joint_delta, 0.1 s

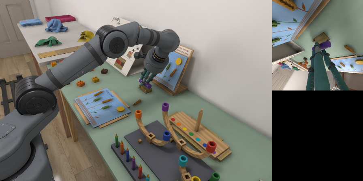R joints -38 43 56 51 5 92 -40, 680 207 796, 2 52 -86, -1 -86 -52, 28. Torso joints 573. Base. Camera 179 -456 1276, 47 69 -55, 83 -56 1

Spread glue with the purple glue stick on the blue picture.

R344663395634440422500492 B500500500
